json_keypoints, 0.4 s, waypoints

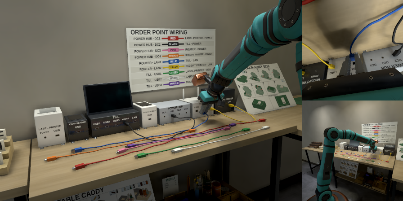R 860 -193 51, 57 6 -82, -10 99 0, 14. Camera -97 413 330, 93 -32 -19, -34 -94 -5
{"arm": {"points": [791.8, -199.7, 149.7, 861.5, -209.4, 51.1, 858.1, -176.0, 51.1]}}

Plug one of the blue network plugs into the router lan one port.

{"arm": {"points": [796.6, -199.2, 148.5, 866.3, -201.9, 50.3, 864.1, -182.0, 50.2]}}
